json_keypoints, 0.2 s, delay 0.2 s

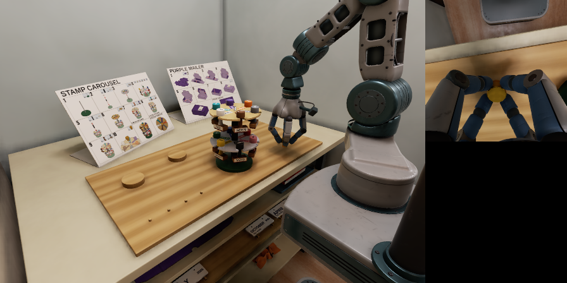R 397 -144 73, 0 -1 -100, 78 63 0, 22, tips 0 -20 157, 22 0 157, 0 21 158, -20 0 157. Base. Camera -85 543 452, 73 -53 -43, -60 -80 -2
{"arm": {"points": [396.9, -143.8, 192.8, 380.7, -157.8, 72.8, 413.7, -131.0, 72.8], "thumb": [0.0, -20.2, 156.9], "index": [21.5, 0.0, 157.3], "middle": [0.0, 21.3, 157.7], "ring": [-20.1, 0.0, 156.9]}, "base": [0.0, 0.0, 0.000]}

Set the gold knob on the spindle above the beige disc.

{"arm": {"points": [400.3, -109.2, 291.6, 398.0, -122.5, 171.6, 402.6, -95.2, 171.6], "thumb": [0.0, 1.7, 144.8], "index": [-11.5, 0.0, 136.5], "middle": [0.0, -13.0, 136.0], "ring": [11.1, 0.0, 136.5]}}
